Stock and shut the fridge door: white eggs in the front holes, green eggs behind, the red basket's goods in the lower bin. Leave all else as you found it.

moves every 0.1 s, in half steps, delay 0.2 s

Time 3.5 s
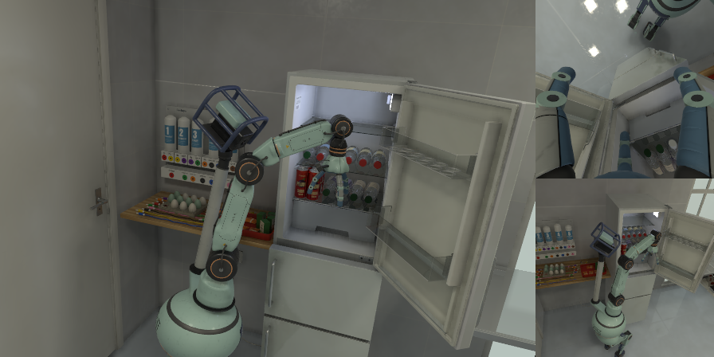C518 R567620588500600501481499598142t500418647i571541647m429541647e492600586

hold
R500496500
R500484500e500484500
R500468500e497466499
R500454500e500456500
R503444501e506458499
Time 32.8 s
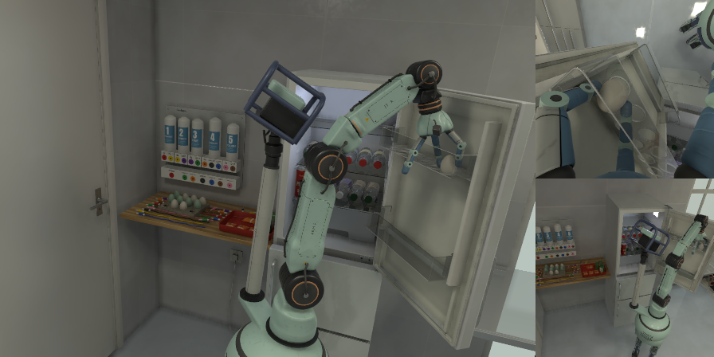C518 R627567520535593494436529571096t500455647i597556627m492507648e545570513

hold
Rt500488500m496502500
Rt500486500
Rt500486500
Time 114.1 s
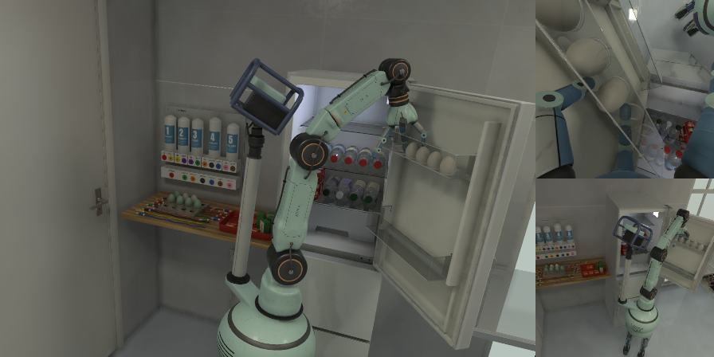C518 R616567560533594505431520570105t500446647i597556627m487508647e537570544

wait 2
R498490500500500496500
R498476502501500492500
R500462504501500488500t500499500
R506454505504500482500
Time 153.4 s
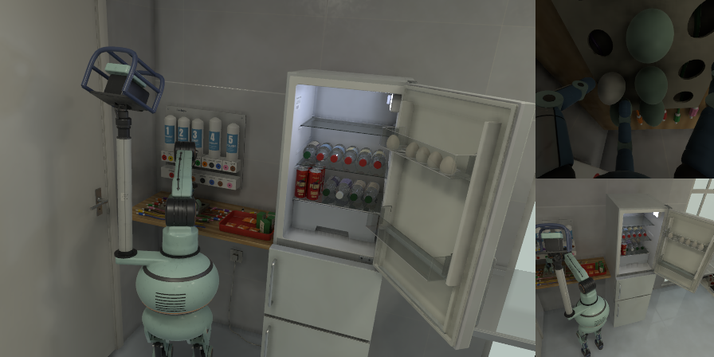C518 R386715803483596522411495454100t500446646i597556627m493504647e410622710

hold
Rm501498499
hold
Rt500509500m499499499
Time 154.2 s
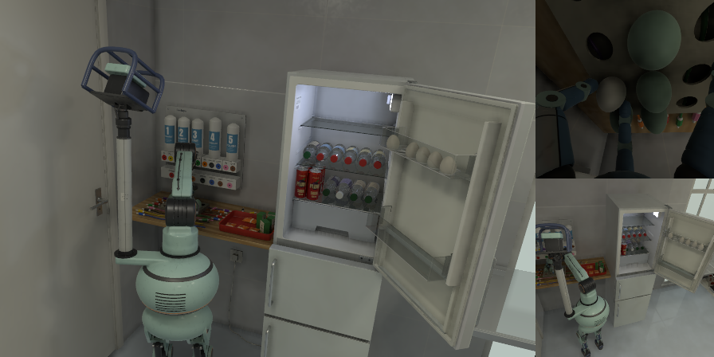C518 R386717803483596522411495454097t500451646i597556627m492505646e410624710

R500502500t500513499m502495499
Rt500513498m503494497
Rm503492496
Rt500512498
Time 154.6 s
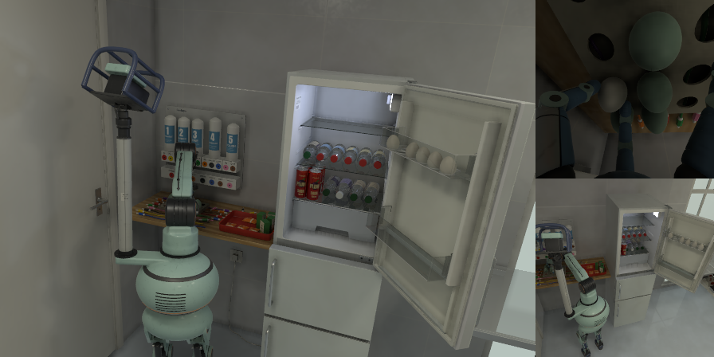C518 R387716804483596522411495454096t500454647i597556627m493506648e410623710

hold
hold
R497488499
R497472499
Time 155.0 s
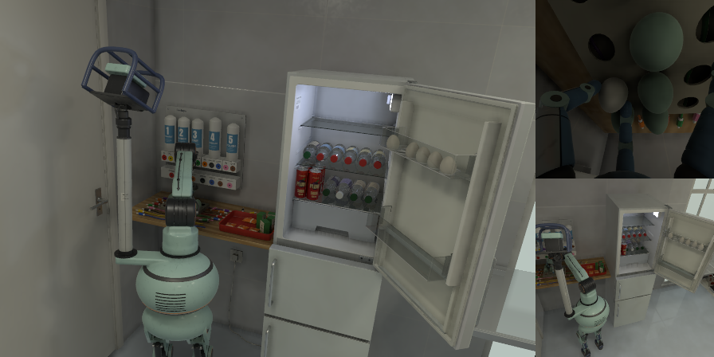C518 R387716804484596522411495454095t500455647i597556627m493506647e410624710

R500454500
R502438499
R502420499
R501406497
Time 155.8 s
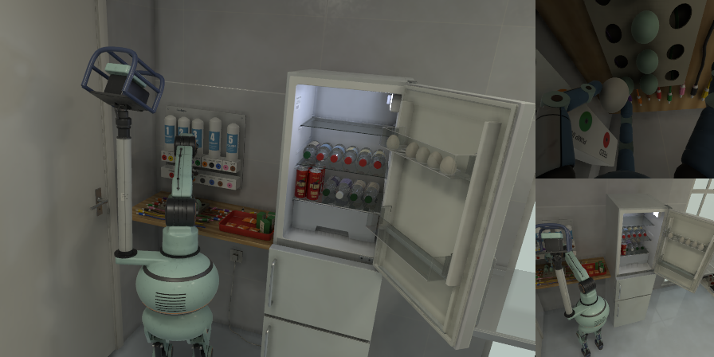C518 R387692802483596523411496454095t500456647i597556627m493507647e411613704

R517404444508500499500
R518406442508500499500
R516408443508500499500
R517408444508500499500
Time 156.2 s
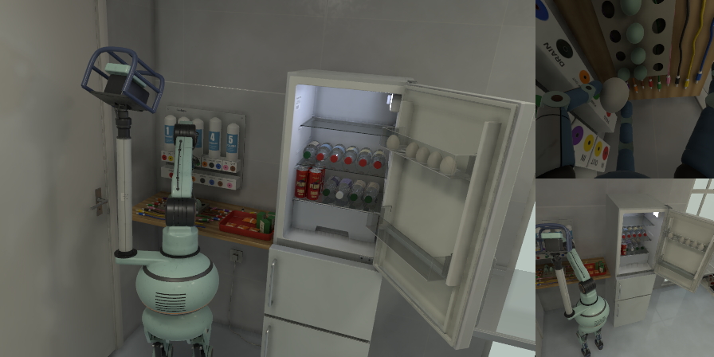C518 R390671792484595528411499454095t500456647i597556627m493508647e414596691

R517408444508500499500
R516406443507500497500
R516408443505500498500
R516408443506500499500
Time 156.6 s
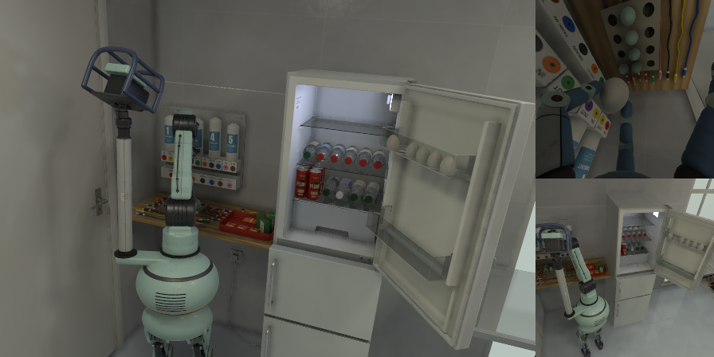C518 R394651780485592535411503454095t500456647i597556627m493508647e417583673

R519406444508502499500
R518408442508502499500
R516408443508500499500
R517408444508500499500
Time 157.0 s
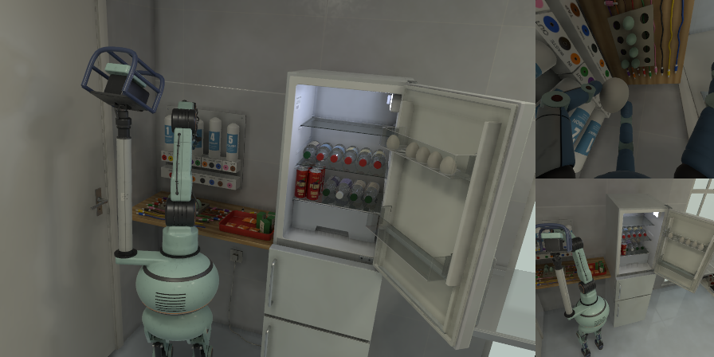C518 R398631768486590541411507455095t500456647i597556627m493508647e419575657

R517408444508500499500
R517408444508500499500
R517408444508500499500
R517410444508500499500
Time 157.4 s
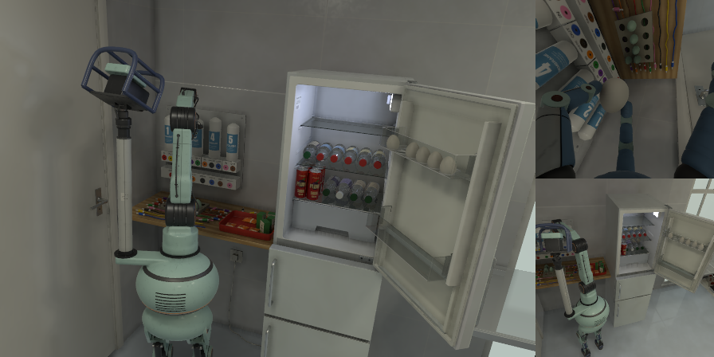C518 R401611756487588546411510456095t500456647i597556627m493508647e421571642

R517408444508500499500
R516406443508500499500
R516408443508500499500
R517410444508502499500
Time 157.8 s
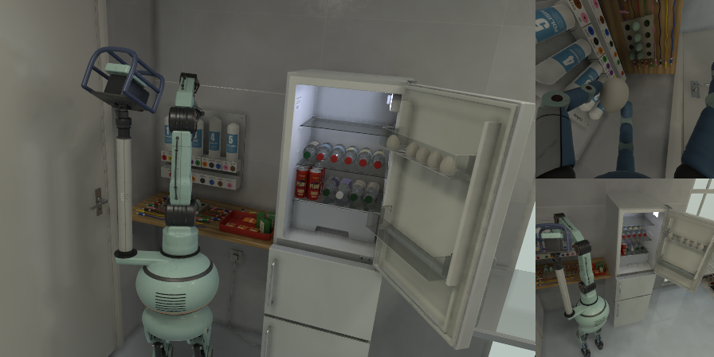C518 R406588742488584553411514457095t500456647i597556627m493508647e423570629

R517408444510502498500
R517408444510500498500
R516410443508500499500
R517410444508500499500
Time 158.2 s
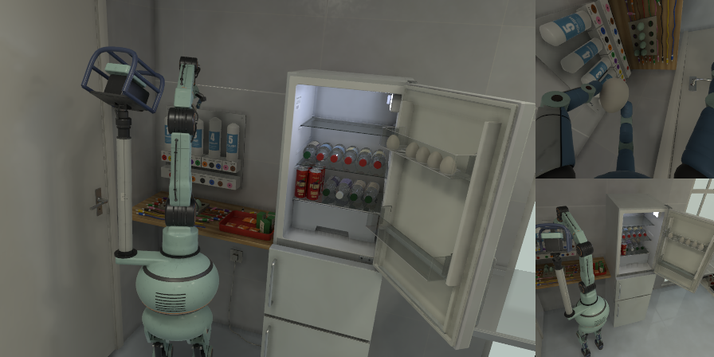C518 R409570732489581558411518458095t500456647i597556627m493508647e424570625

R516414447508500499500
R513418451506500499500
R511432460506500499500
R510452474
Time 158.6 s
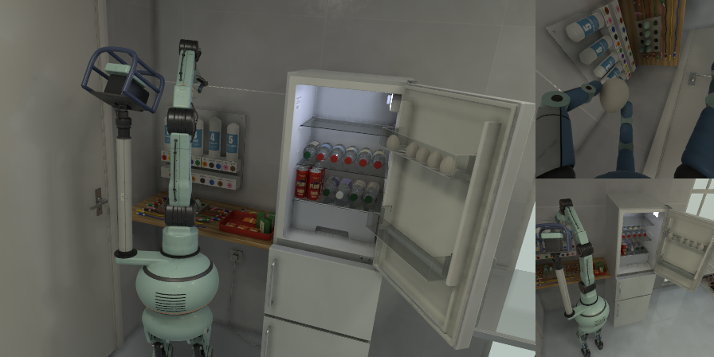C518 R413551719490577563411522460095t500456647i597556627m493508647e423570625

R505474487502500499500
hold
R500500500
hold
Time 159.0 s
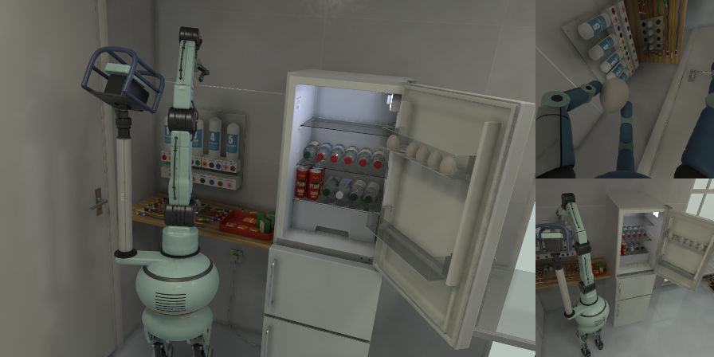C518 R415539713490575566411523460095t500456647i597556627m493508647e423570632

hold
B496497499
B490493497
B484487496
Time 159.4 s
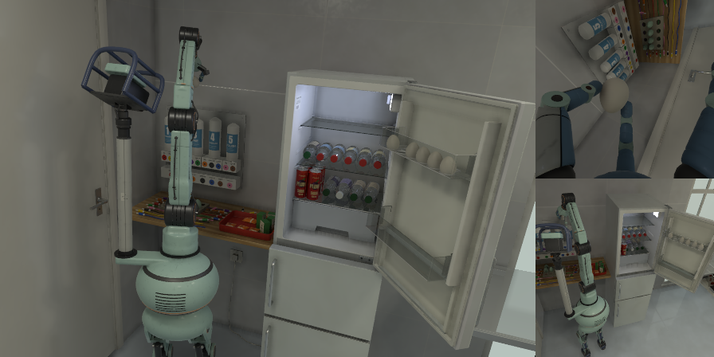C518 R415539713490575566411524460095t500456647i597556627m493508647e423570632

B477482494
B470478492
B465474490
B461470490
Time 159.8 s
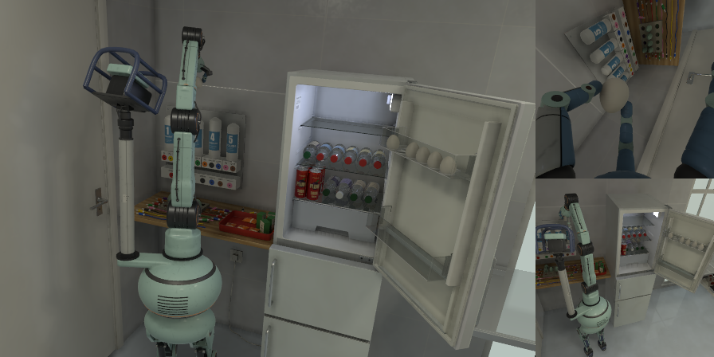C518 R421540707491575566411524461095t500456647i597556627m493508647e428570626

B457468489
B454466488
B451464487
B451464487
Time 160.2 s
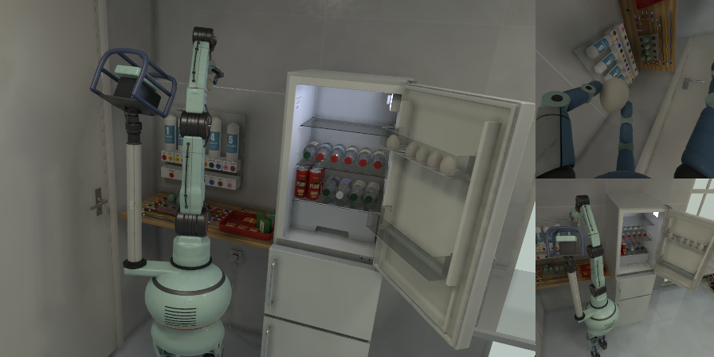C518 R436540691493575566410524464095t500456647i597556627m493508647e440570610

R500500500 B451464487
B453465487
B455466488
B458468489
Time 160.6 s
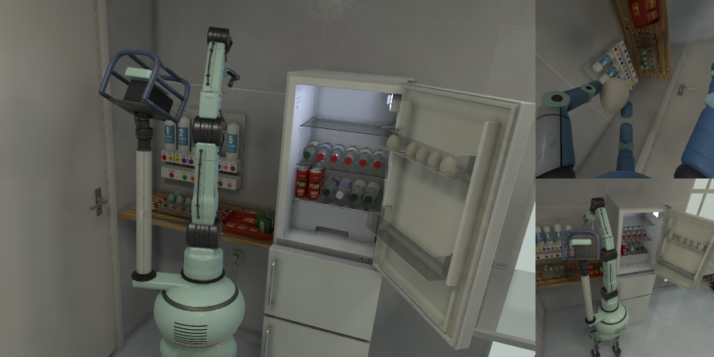C518 R455539669496575566408523468095t500456647i597556627m493508647e456570588

B462471490
B466475491
B472479492
B478484494
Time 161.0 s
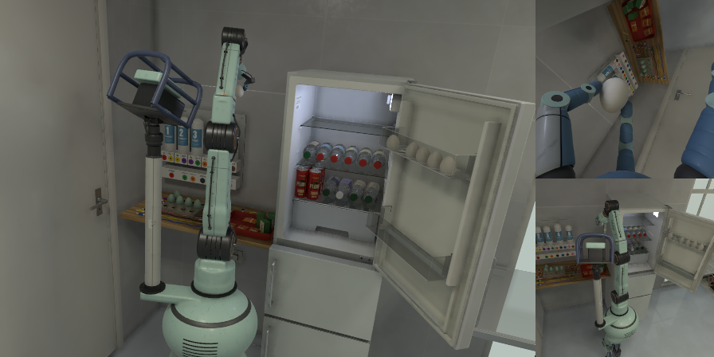C518 R470539649498575566407523471095t500456647i597556627m493508647e468570568

B485488496
B492494498
B498497497
B501497492
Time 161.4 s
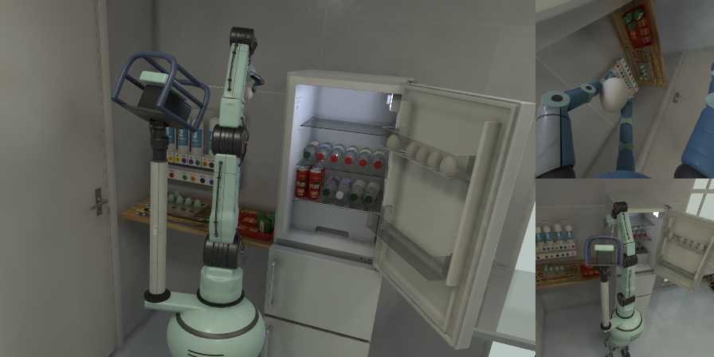C518 R478539638499575567407523473095t500456647i597556627m493508647e475570558

B502493483
B503488473
B504483464
B504479455
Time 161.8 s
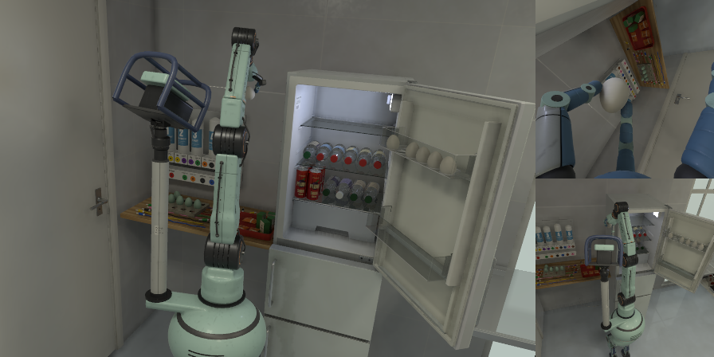C518 R481540639501575566406524475095t500456647i597556627m493508647e477570557

B505476447
B506473440
B506470434
B506468428
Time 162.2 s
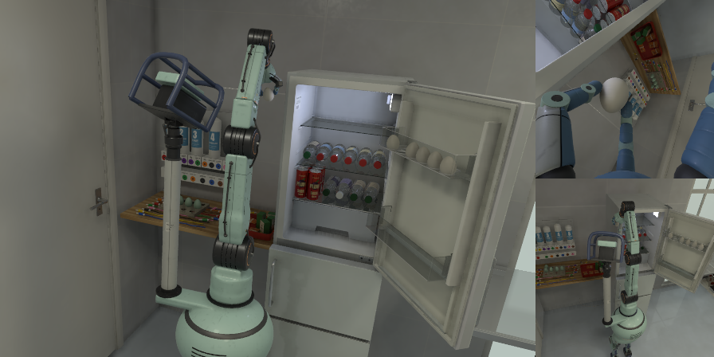C518 R505540637511575565403524490095t500456647i597556627m493508647e489570558

B506466424
B507465422
B507463419
B507463418
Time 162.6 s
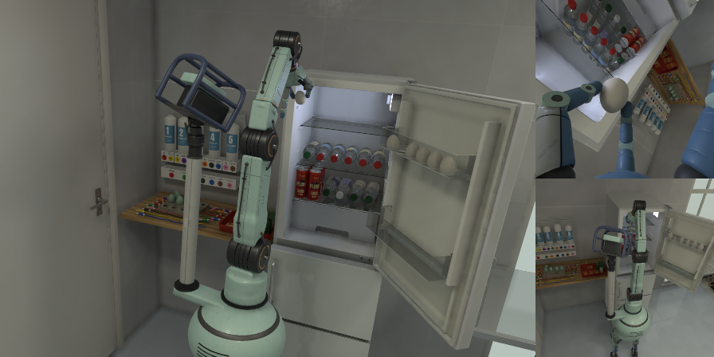C518 R533540631523575562403523508095t500456647i597556627m493508647e500570556

B507464420
B507465421
B506466423
B506467427
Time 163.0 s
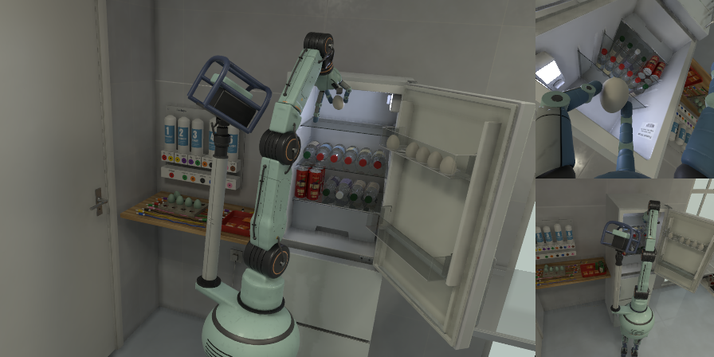C518 R566540615537575555408523531095t500456647i597556627m493508647e516570550

B506469432
B506473440
B505476445
B504480453
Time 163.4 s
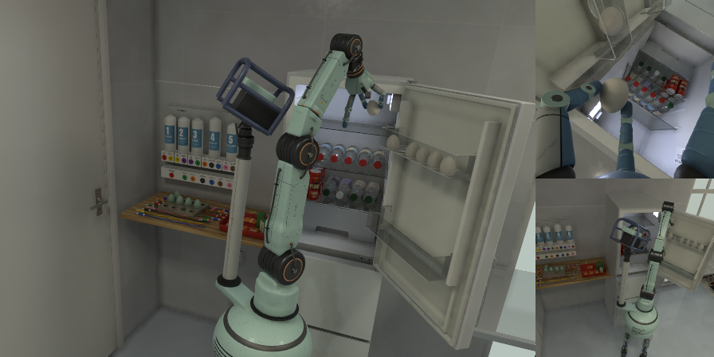C518 R592540593548575545417523550095t500456647i597556627m493508647e529570542

B504483462
B503487471
B502491480
B501496490
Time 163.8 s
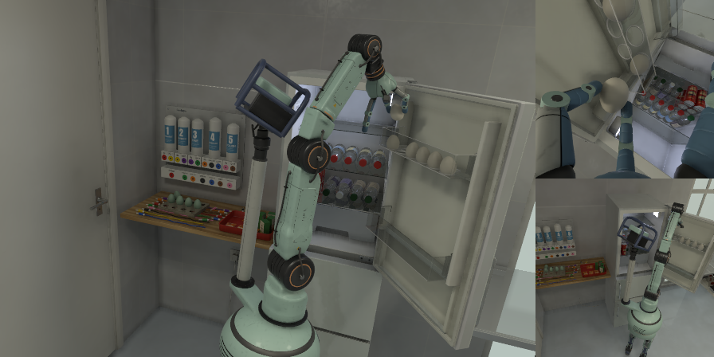C518 R606540576555575537426523563095t500456647i597556627m493508647e537570534

hold
hold
hold
hold
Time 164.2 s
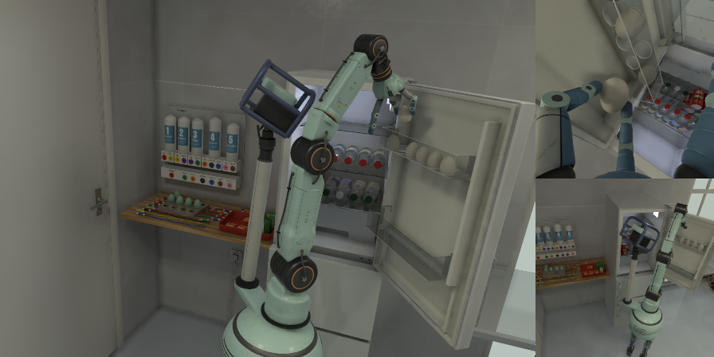C518 R609540572556575536428523565095t500456647i597556627m493508647e538570533

R504502498
R518516500498502508500
R532532502496502516500
R534544504494502520500
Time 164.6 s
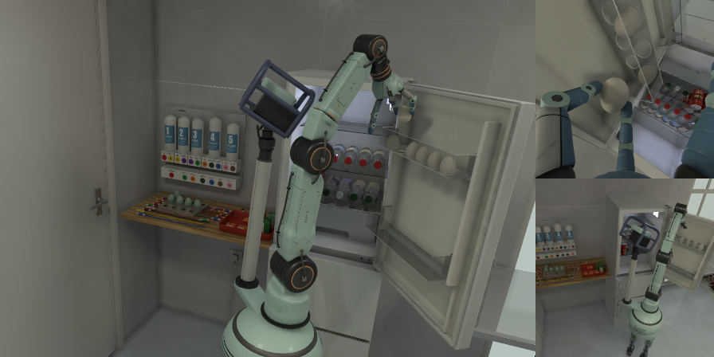C518 R609540573556575536428523565095t500456647i597556627m493508647e538570533

R520548502494500522500
R504546498494500522500
R498542498496500520500
R498538500496500516500
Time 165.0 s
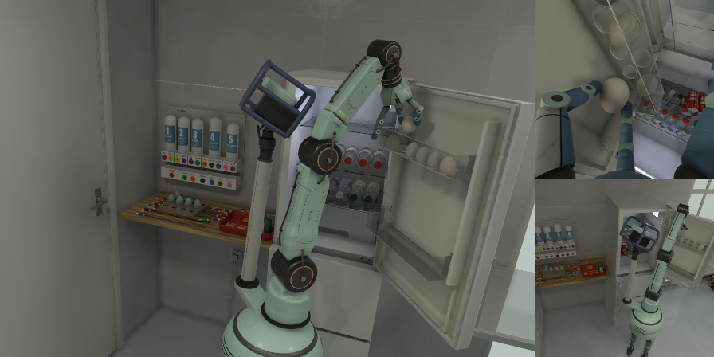C518 R614548573545583532425516565095t500456647i597556627m493508647e544571535

R498532500496500514500
R498526500496500512500
R498524500496500510500
R496522500498500508500
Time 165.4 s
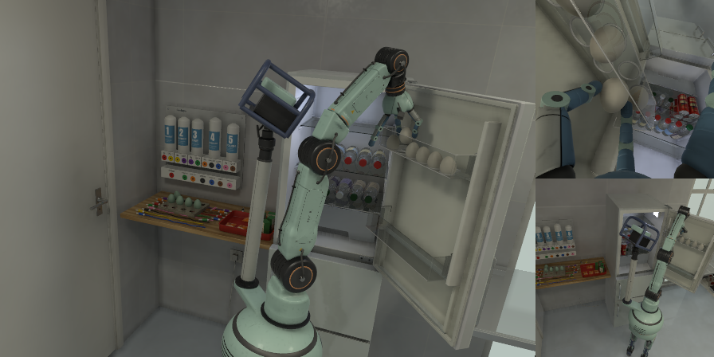C518 R614557573535589529424508564095t500456647i597556627m493508647e544570535

R496518498498500506500
R496516498498500506500
R498516500
R498514500500500504500
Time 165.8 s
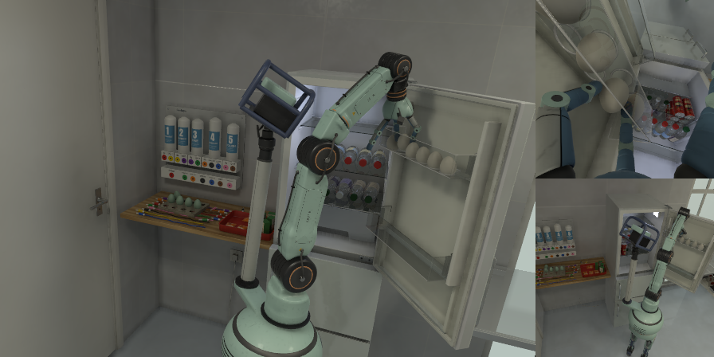C518 R613562573529592527424505564095t500456647i597556627m493508647e542570535

R498512500500500504500
R500508500
Rt500499500m500495499
Rt500498499m501492498
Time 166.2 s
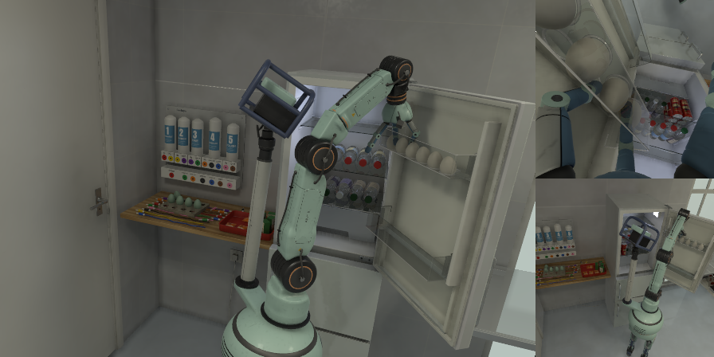C518 R612565572526593527423503564095t500456647i597556627m493507647e541570534

Rm502491497
Rt500501499m503491497
Rt500491500m499496499
Rt500488500m497499499
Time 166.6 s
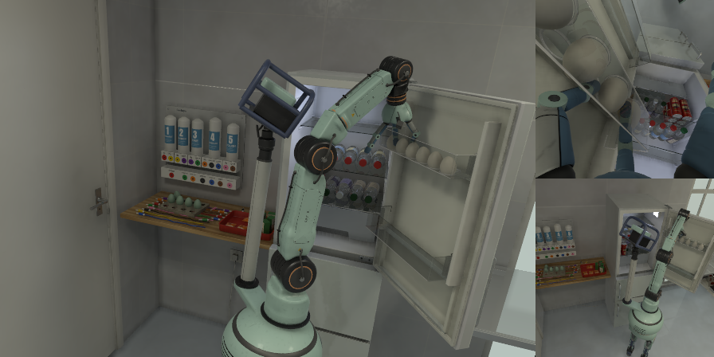C518 R612565573526593527423502564096t500452646i597556627m492505647e541570534

Rt500487500m496502500
Rt500498500m497506500
Rt500507501m497510503
Rt500512500
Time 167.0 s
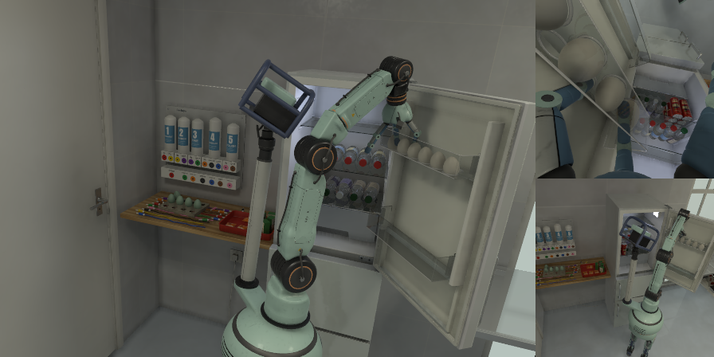C518 R612565572526593527423502564103t500442646i597556627m491503645e541570534

Rt500513500m499509502
Rt500504500m499505502
Rt500498500m499501501
Rt500495499m499495501
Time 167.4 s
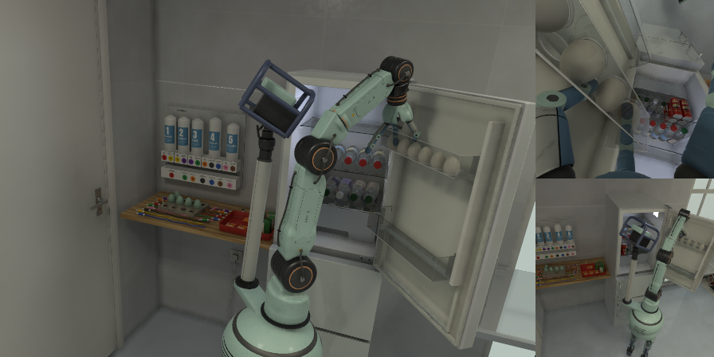C518 R612565572526593527423502564100t500452647i597556627m491512647e541570534

Rt500494499m500492500
Rt500497500m500492500
Rm500493499
Rt500501500m500499499
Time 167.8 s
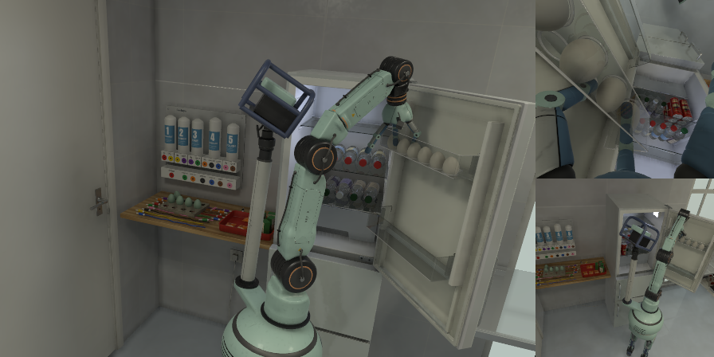C518 R612565572526593527423502564101t500448646i597556627m491507648e541570534

R500498498t500501500m500503498
R500488500500500496500m500507498
R500476500500500492500m500507499
R502464502502500488500m498502500
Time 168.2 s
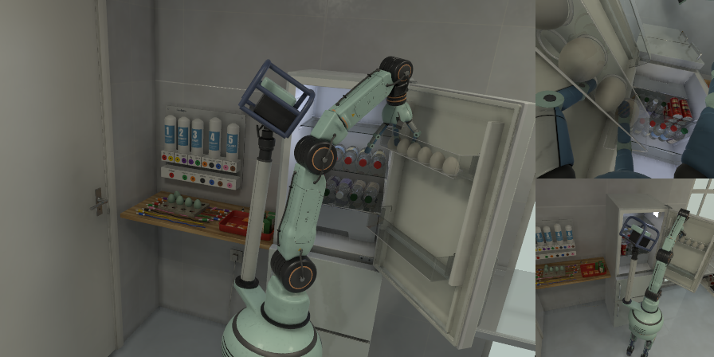C518 R612565573526593527423503564100t500447646i597556627m491505647e541570534

R506452504506500482500m498498501
R506440502508500476500m498497501
R500432500508500470500
R486430496506500468500m499499500
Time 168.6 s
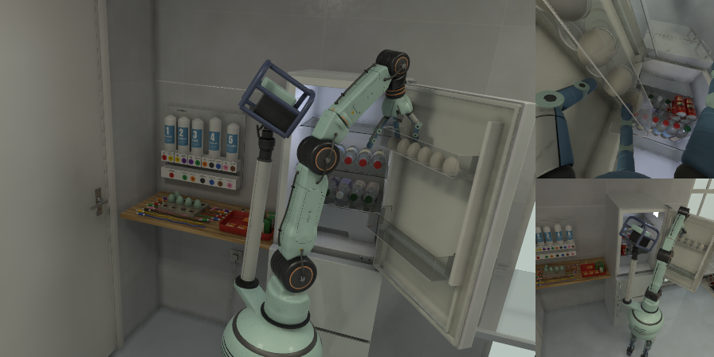C518 R613556573536589529424509564102t500448646i597556627m489508646e544571535

R468436492506500472500
R460452490506500480500
R464470490504500486500
R480486496
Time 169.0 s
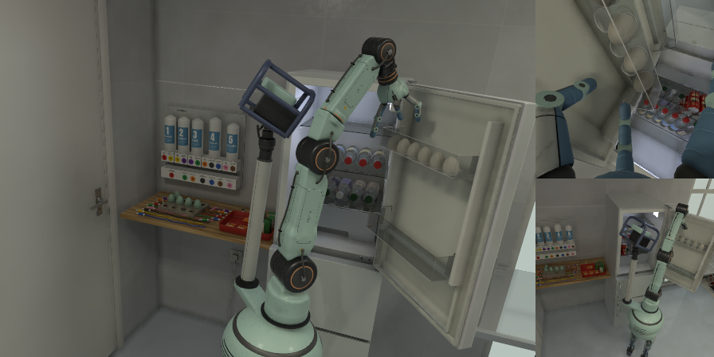C518 R610541572554577534427522565102t500448646i597556627m488507647e539570533

R494496498
hold
hold
Rt500498500m505497500
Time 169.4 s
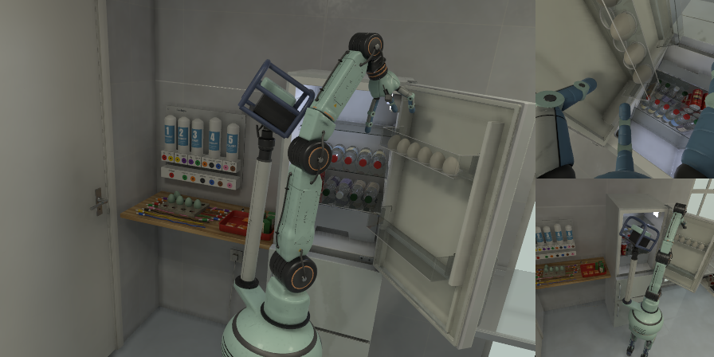C518 R606539571557575535428524566102t500448646i597556627m488507647e536570532

hold
hold
hold
hold
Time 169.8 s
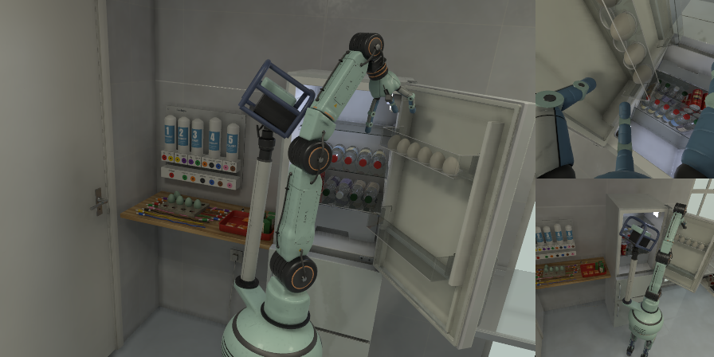C518 R606539571557575535428524566101t500446646i597556627m491505647e536570532

hold
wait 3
B500501502
B499504506
B497509512
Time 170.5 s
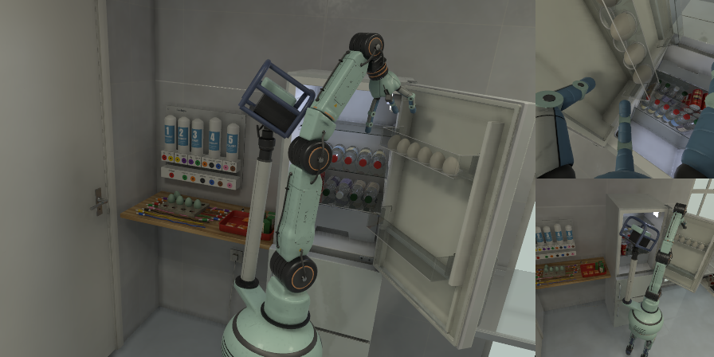C518 R606539571557575535428524566100t500446646i597556627m493504647e536570532

B495514519
B493518526
B492521531
B491525536
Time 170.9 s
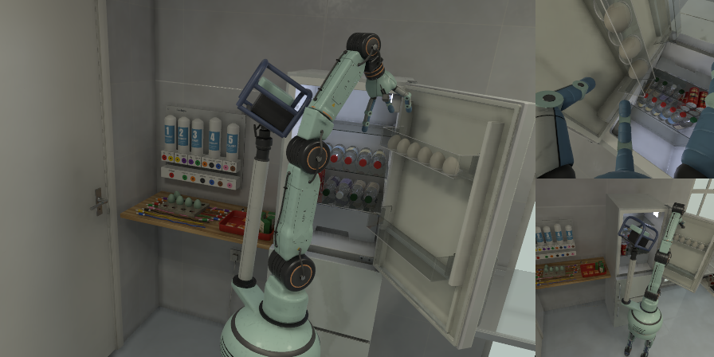C518 R602539576555575537426524563100t500446646i597556627m493504647e534570535

B490529541
B488531545
R495500503 B487533549
B486535551
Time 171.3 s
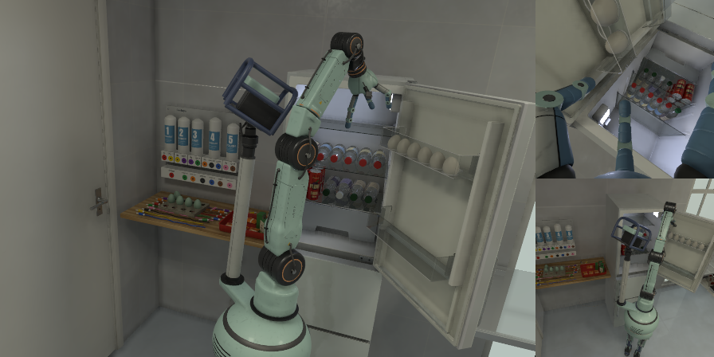C518 R587539593551575543419524553100t500446646i597556627m493504647e522570545

B486537554
B486537554
B486537554
B485536553
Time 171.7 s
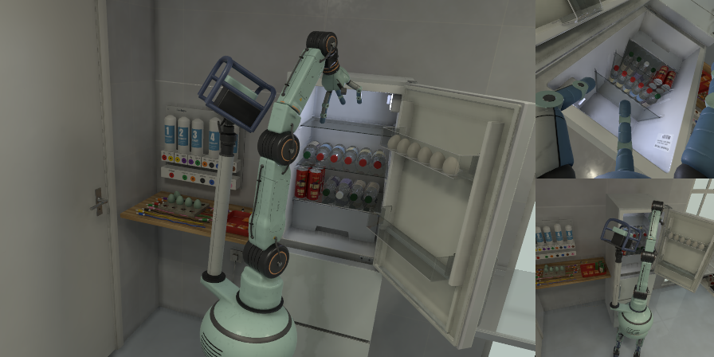C518 R567539609544575550412524542100t500446646i597556627m493504647e512570551

B486535552
B487534549
B488532547
B489529542
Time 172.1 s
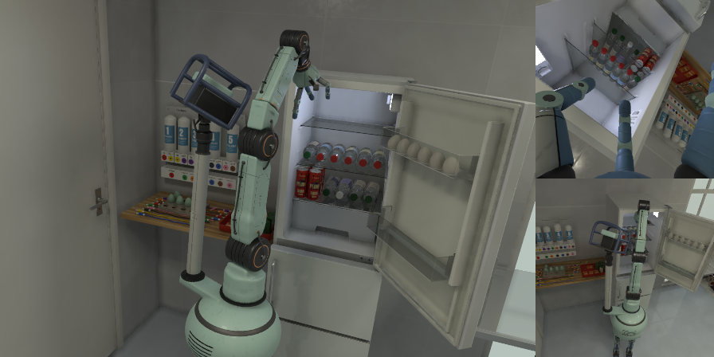C518 R541539624536575556407524527100t500446646i597556627m493504647e496570559

B490526538
B492522533
B493519528
B495515521
